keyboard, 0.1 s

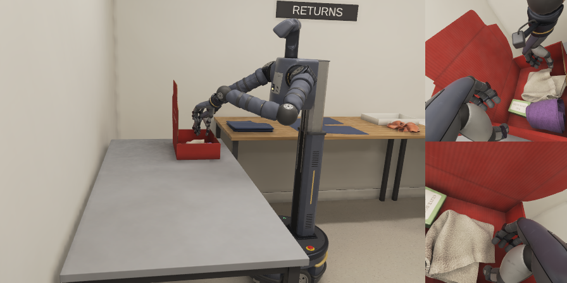R -44 501 2095, 9 100 -3, -95 9 30, 41, tips 15 20 124, 21 75 125, 4 77 125, -13 74 122, -28 76 109. L -35 384 1863, -18 97 18, 68 26 -69, 38, tips 15 -21 124, 21 -73 125, 4 -73 125, -13 -74 122, -27 -76 110. Base. Camera 586, 1 25 97, 100 -3 0

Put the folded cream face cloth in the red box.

R> a4 r12 w6 q3 j1 x10 thumb 1 7 -2 index 0 -3 -1 ring 0 -2 0 little 0 -2 0
